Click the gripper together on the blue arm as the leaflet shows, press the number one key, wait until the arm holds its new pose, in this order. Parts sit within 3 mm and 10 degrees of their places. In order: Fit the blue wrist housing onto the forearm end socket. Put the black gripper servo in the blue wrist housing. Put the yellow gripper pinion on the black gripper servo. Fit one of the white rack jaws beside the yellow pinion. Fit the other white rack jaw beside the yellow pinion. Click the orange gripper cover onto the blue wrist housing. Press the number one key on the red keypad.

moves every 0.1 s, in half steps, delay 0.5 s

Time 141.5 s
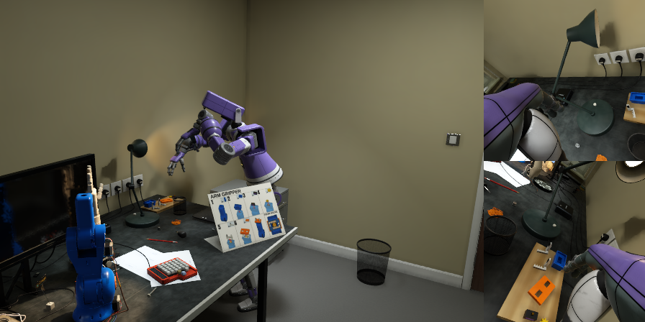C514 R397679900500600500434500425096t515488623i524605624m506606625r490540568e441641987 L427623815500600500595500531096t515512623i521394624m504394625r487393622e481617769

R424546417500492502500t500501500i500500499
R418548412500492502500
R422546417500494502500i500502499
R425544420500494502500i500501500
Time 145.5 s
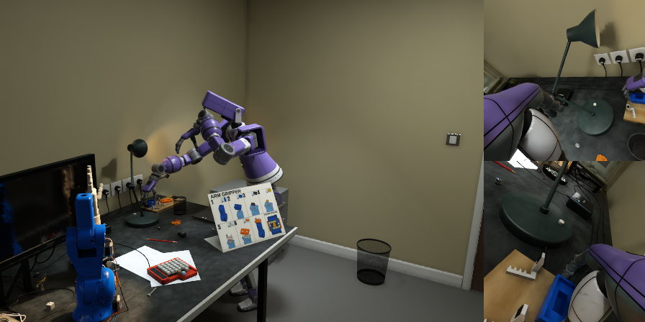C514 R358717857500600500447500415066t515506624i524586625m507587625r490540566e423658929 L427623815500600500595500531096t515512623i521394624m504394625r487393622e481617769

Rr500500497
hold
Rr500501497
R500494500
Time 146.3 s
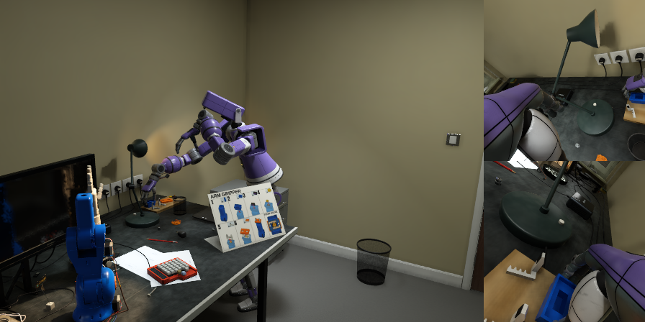C514 R358717857500600501447500415062t515510625i523586625m506586625r490540559e423658929 L427623815500600500595500531096t515512623i521394624m504394625r487393622e481617769

R520406513500508500500r499501499
R533390523500510500500
R545382535500510498500
R552378541500510498500
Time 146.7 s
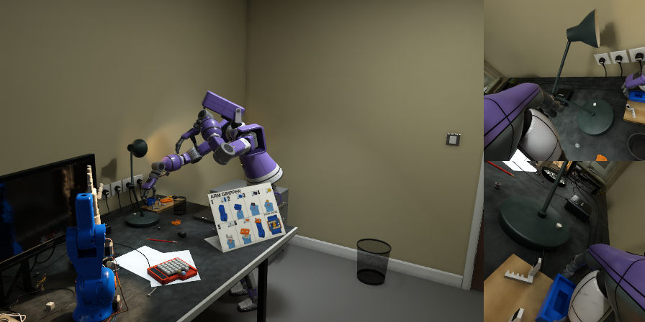C514 R358712857500600500447500415062t515510625i523586625m506586625r490542557e422657930 L427623815500600500595500531096t515512623i521394624m504394625r487393622e481617769

R554380541500510498500
R554380541500510498500e491458547
R552380541500510498500e490452541
R552380541500510498500e489450533
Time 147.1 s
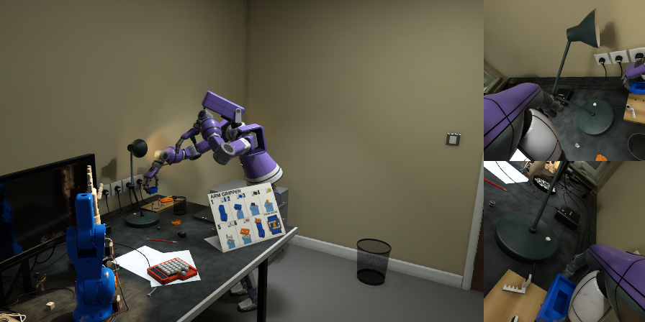C514 R363692861499600500442500418062t515510625i523586625m506586625r489543556e420653939 L427623815500600500595500531096t515512623i521394624m504394625r487393622e481617769

R554376541500510498500
R554376541500510498500
R554376541500510498500
R555380539500510498500e484428510
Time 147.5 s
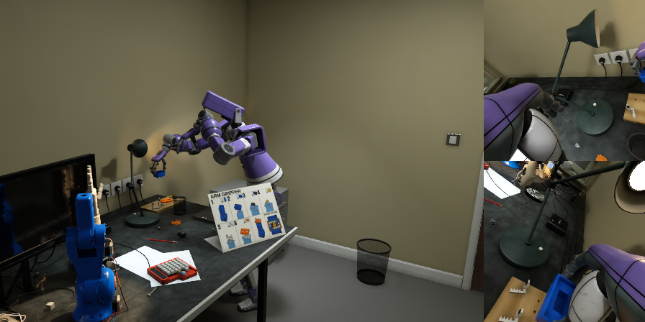C514 R374667870499600500436499423062t515510625i523586625m506586625r489543556e419647951 L427624815500600500595500531096t515512623i521394624m504394625r487393622e481617769

R555378539502510498500e488398522
R554376541502510498500e500374538
R552378541500510498500e512372538
R552380541498510498500e523380536
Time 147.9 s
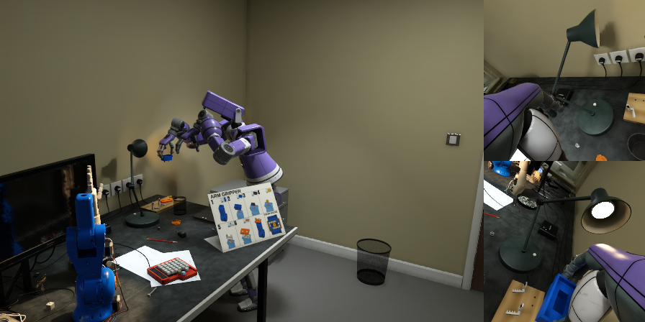C514 R385642878499600500431499428062t515510625i523586625m506586625r489543556e417636957 L427623815500600500595500531096t515512623i521394624m504394625r487393622e481617769

R551386538500510498500e532386531 Le500500500
R543400533500510498500e535398524
R536420526500510498500e533422519
R528438518500508500500e528440513
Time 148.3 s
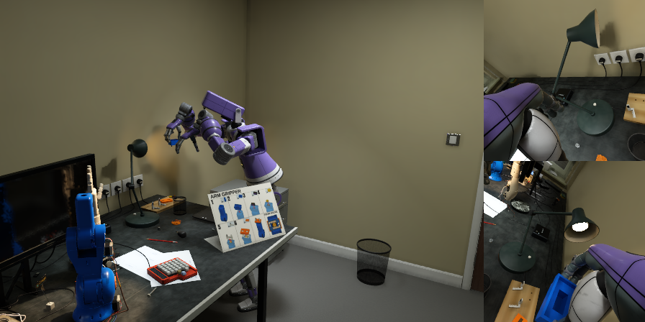C514 R396618886499600501425499433062t515510625i523586625m506586625r489543556e415617962 L427623815500600500595500531096t515512623i521394624m504394625r487393622e481617769

R518456515500506500500e523458510
R509476507e513478506
R502494502500502498500
hold
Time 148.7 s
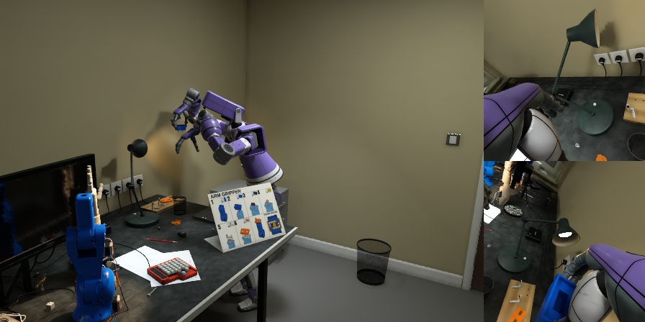C514 R406596894499600501421500439062t515510625i523586625m506586625r489543556e421594969 L427623815500600500595500531096t515512623i521394624m504394625r487393622e481617769

hold
Rt502544488
B499501501
B496504503
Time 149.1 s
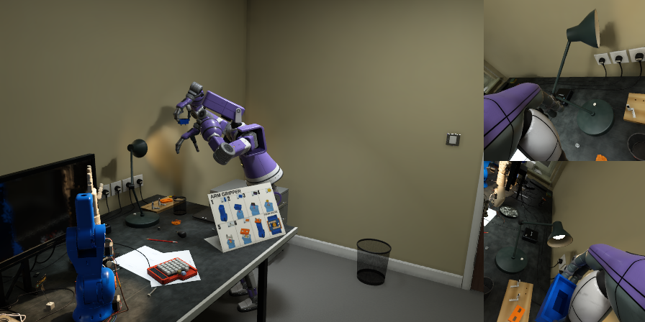C514 R410588896499600501418500442062t515510625i523586625m506586625r489543556e425585971 L427624815500600500595500531096t515512623i521394624m504394625r487393622e481617769

B492508506
B489511508
B486514510
B483517513
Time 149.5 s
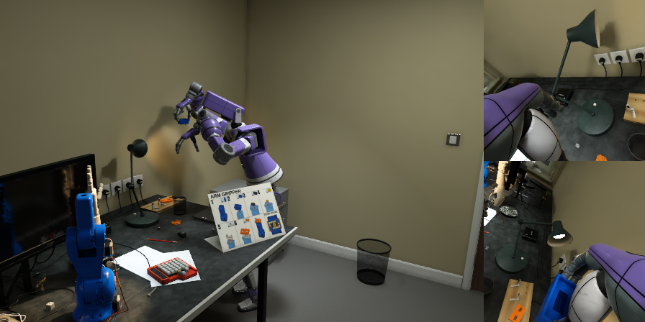C514 R409588896500600501418500442062t515510625i523586625m506586625r489543556e425584971 L427623815500600500595500531096t515512623i521394624m504394625r487393622e481617769

B480521515
B477524517
B474525518
Rt505544488 B472527521
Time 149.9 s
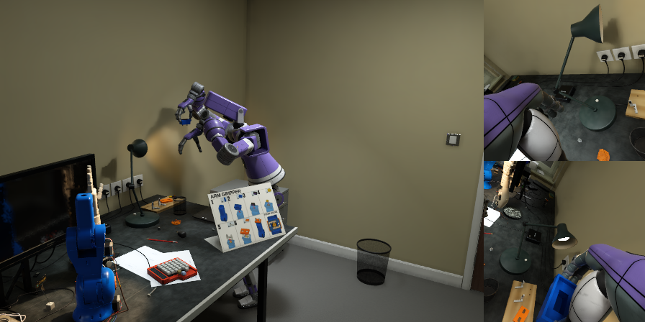C514 R414588892500600501419500441062t514510625i523586625m506586625r489543556e428584968 L432623812500600500595500532096t515512623i521394624m504394625r487393622e487617767

B469530523
B468532524
B465535525
B464536526
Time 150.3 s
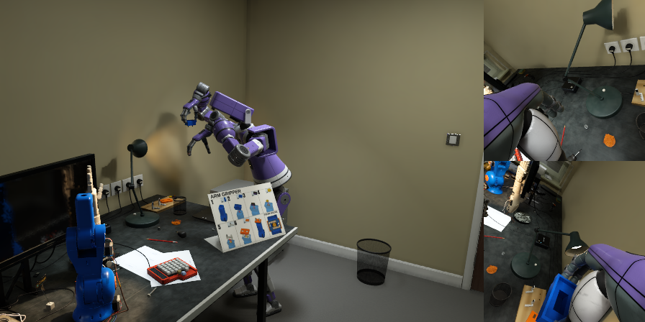C514 R425588882500600501422501437062t514510625i523586625m506586625r489543556e435584958 L447624802500600500593500537096t515512623i521394624m504394625r487393622e502617760

B462537528
B461538529
B460539529
B459540530
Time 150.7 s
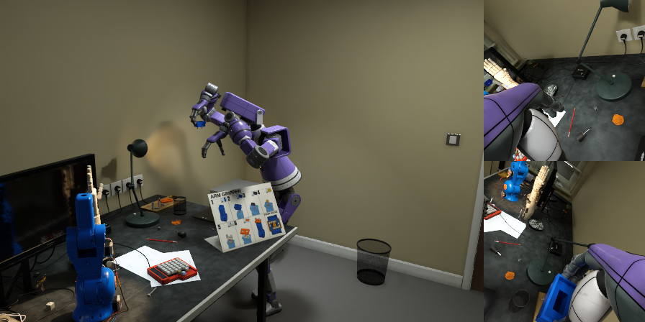C514 R441588868500600501426501432062t515510625i523586625m506586625r489543556e446584946 L469624790500600500590500543096t515512623i521394624m504394625r487393622e526617752

B459540530
B459540529
B459540529
R499500502 B459540530
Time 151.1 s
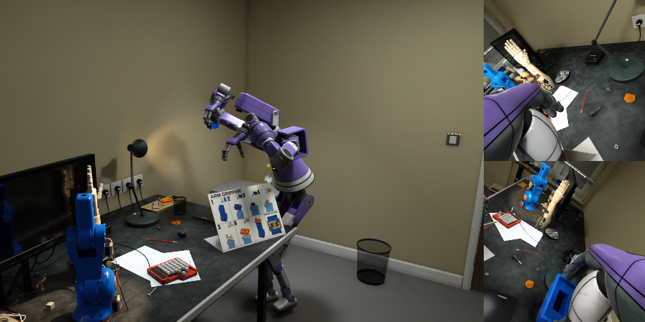C514 R463588852500600501432501427062t515510625i523586625m506586625r489543556e461584930 L497623777500600500587500550096t515512623i521394624m504394625r487393622e556617744

B459540530
B461538528
B463537527
B464535526
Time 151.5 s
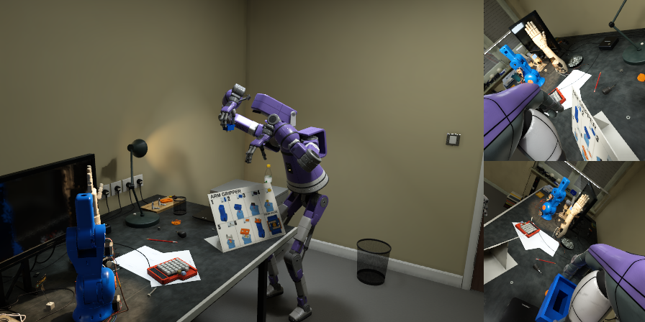C514 R488588838500600501439501421062t515510625i523586625m506586625r489543556e480584915 L528623766500600500582500557096t515512623i521394624m504394625r487393622e590617737

B465534526
B467532524
B469531523
B471529521
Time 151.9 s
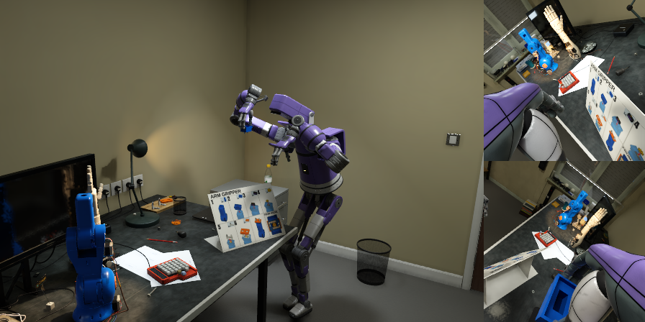C514 R514588826500600501445500416062t515510625i523586625m506586625r489543556e499584902 L560623757500600500577500564096t515512623i521394624m504394625r487393622e624617734

B474526519
B477523517
B480520515
B483517513
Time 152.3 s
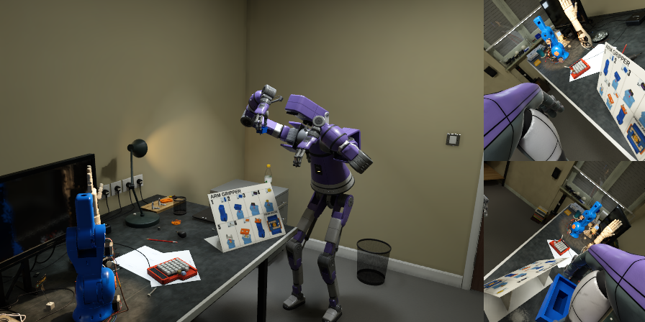C514 R536588817500600501452500413062t515510625i523586625m506586625r489543556e516584892 L587623752500600500572500569096t515512623i521394624m504394625r487393622e653617734

B486514510
B489511508
B492508506
B496505504
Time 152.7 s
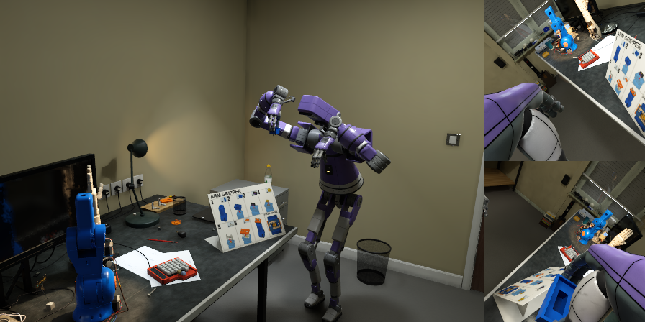C514 R554588812500600501456500410062t515510625i523586625m506586625r489543556e530584885 L608623749500600500568500573096t515512623i521394624m504394625r487393622e676617735

hold
hold
hold
hold
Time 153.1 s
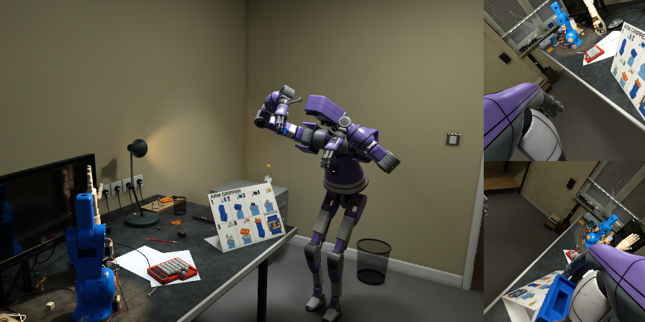C514 R563588809499600501459500409062t515510625i523586625m506586625r489543556e538584882 L619623749500600500566500575096t515512623i521394624m504394625r487393622e688617736

hold
hold
hold
E500499
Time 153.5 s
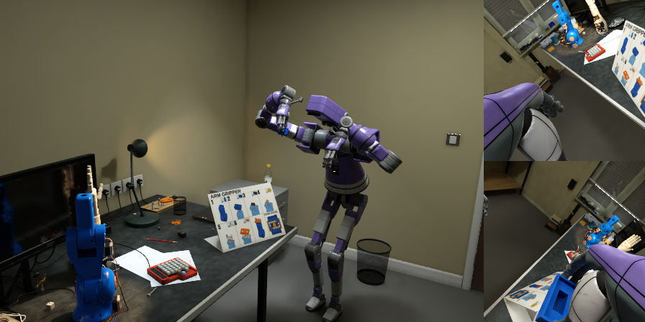C514 R564588809500600501459501409062t515510625i523586625m506586625r489543556e539584881 L620624748500600500566500575096t515512623i521394624m504394625r487393622e691617736

E492486
E476459
E457426
E444403
E442400
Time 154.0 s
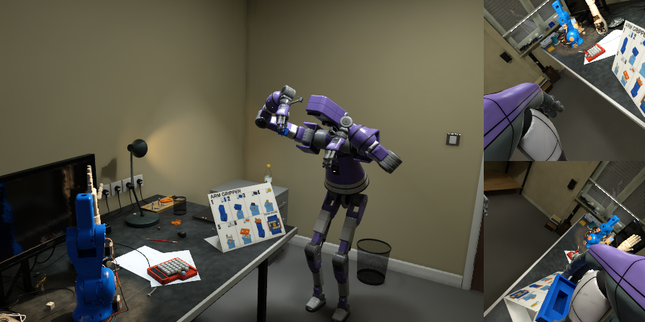C514 R564588809500600501459500409062t515510625i523586625m506586625r489543556e539584881 L620623748500600500566500575096t515512623i521394624m504394625r487393622e691617736

E454419
hold
hold
hold
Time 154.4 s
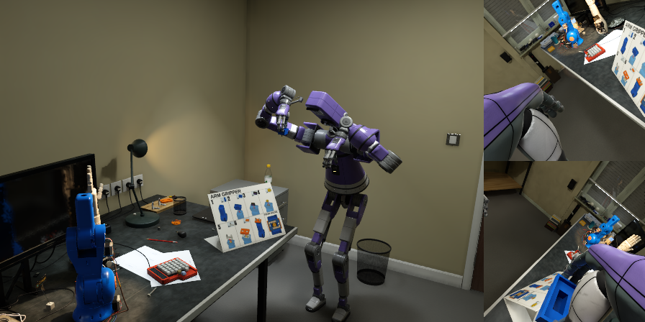C514 R564588809500600501459500409062t515510625i523586625m506586625r489543556e539584881 L620623748500600500566500575096t515512623i521394624m504394625r487393622e691617736

hold
hold
hold
hold
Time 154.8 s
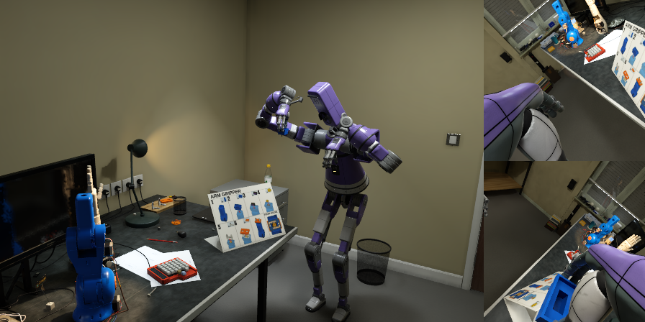C514 R564588809500600501459500409062t515510625i523586625m506586625r489543556e539584881 L620623748500600500566500575096t515512623i521394624m504394625r487393622e691617736

B501501502
B506504510
B515508523
B524514537
B532520550
B537525560
B542528568
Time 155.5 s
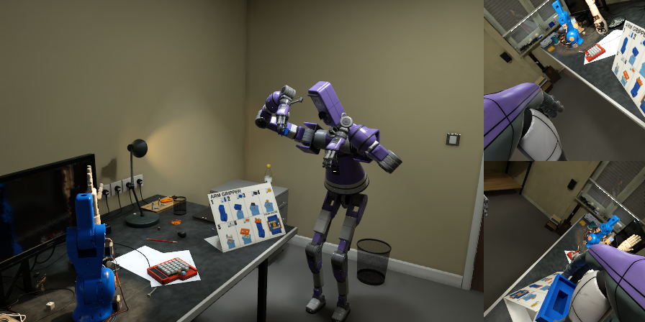C514 R564588809500600501459500409062t515510625i523586625m506586625r489543556e539584881 L620623748500600500566500575096t515512623i521394624m504394625r487393622e691617736

B545531573
B548533578
B549533579
B548533578
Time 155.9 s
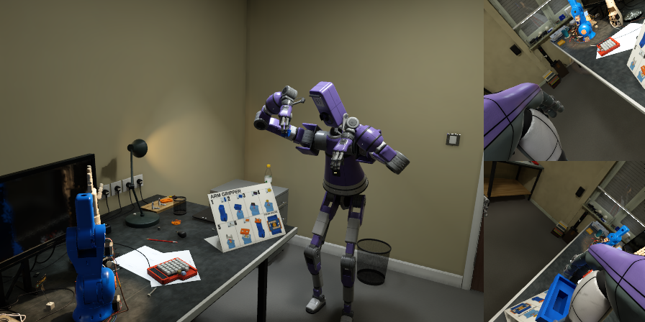C514 R567588790500600500468500405062t515510625i523586625m506586625r489543556e536584859 L629623735500600500558500581096t515512623i521394624m504394625r487393622e701617730

B544530572
B540527566
B535523557
B528518545
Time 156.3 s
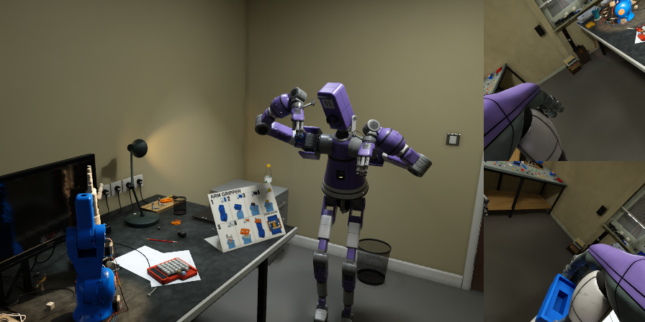C514 R581588751500600500488500401062t515510625i523586625m506586625r489543556e536584812 L653623710500600500541500591096t515512623i521394624m504394625r487393622e724617719

B520513532
B511507518
hold
B503500498
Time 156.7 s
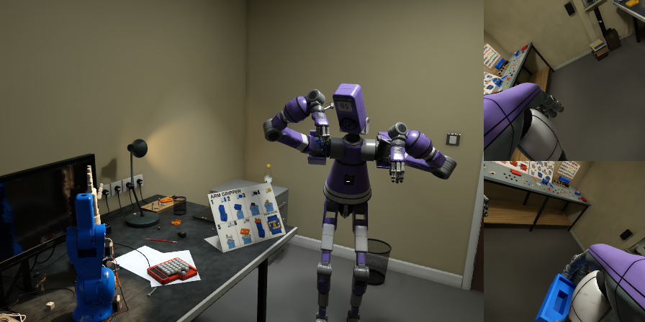C514 R604588714499600501510501400062t515510625i523586625m506586625r489543556e547584764 L682624689500600500520500598096t515512623i521394624m504394625r487393622e750617714

B506501495
B511502493
B515504491
B519505489
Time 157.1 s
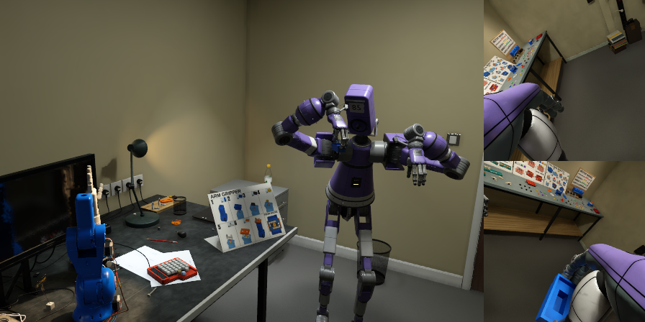C514 R617588698499600501520501402062t515510625i523586625m506586625r489543556e555584743 L698624681500600500510500599096t515512623i521394624m504394625r487393622e763617713

B522506486
B526506484
B529507482
B532508480
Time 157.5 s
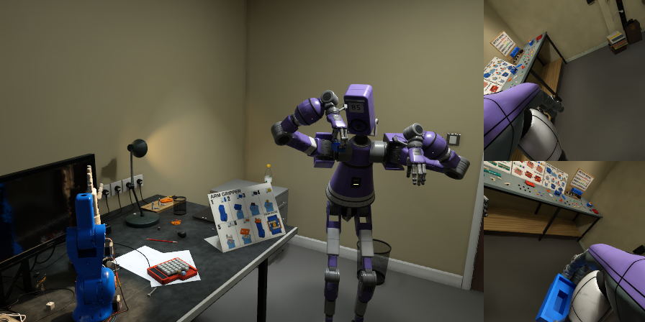C514 R616588697499600500519500402062t515510625i523586625m506586625r489543556e555584742 L697623679500600500511500599096t515512623i521394624m504394625r487393622e762617710

B536508478
B540509475
B543510473
B546511470
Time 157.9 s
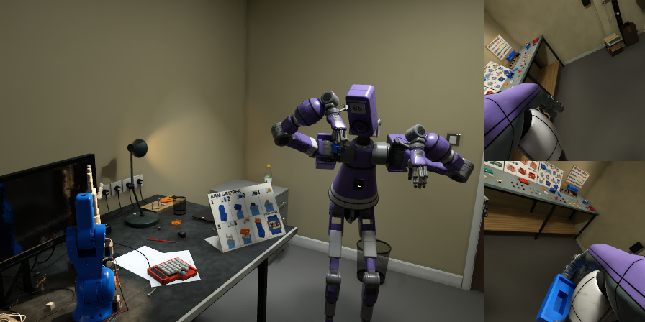C514 R614588690499600500515500401062t515510625i523586625m506586625r489543556e554584737 L694623669500600500515500599096t515512623i521394624m504394625r487393622e760617697

B549511469
B552511467
B555512466
B558513464
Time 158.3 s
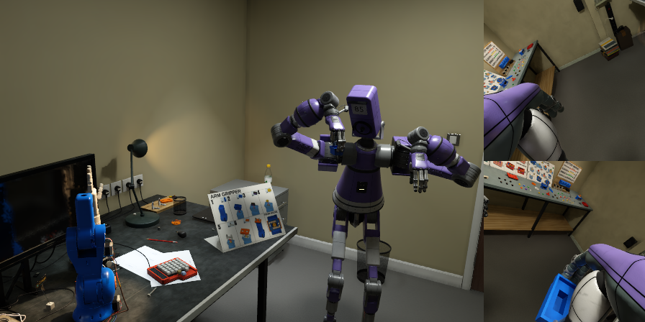C514 R609588679499600500509500400062t515510625i523586625m506586625r489543556e553584729 L688623653500600500521500598096t515512623i521394624m504394625r487393622e755617676

B561514462
B563514460
B564514459
B567514458
